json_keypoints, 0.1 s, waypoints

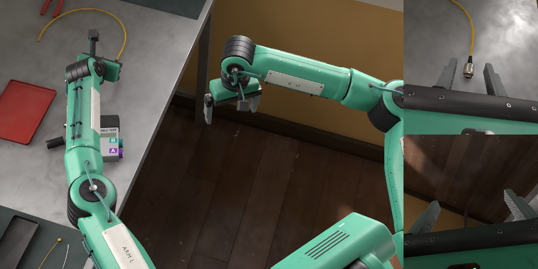R 650 -53 122, 0 0 -100, 0 100 0, 110. L 966 182 51, 65 -44 -62, -58 -81 -4, 46. Camera -179 367 1345, 53 -22 -82, -33 -94 4
{"right": {"points": [650.0, -53.2, 242.4, 649.7, -118.3, 122.5, 649.8, 11.7, 122.3]}, "left": {"points": [887.9, 234.1, 125.8, 947.0, 155.1, 50.0, 985.5, 208.7, 52.8]}}

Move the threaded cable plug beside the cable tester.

{"right": {"points": [650.1, -52.9, 243.3, 649.9, -118.0, 123.3, 650.0, 12.0, 123.2]}, "left": {"points": [893.1, 230.6, 107.6, 952.9, 155.1, 29.6, 989.0, 205.5, 33.2]}}
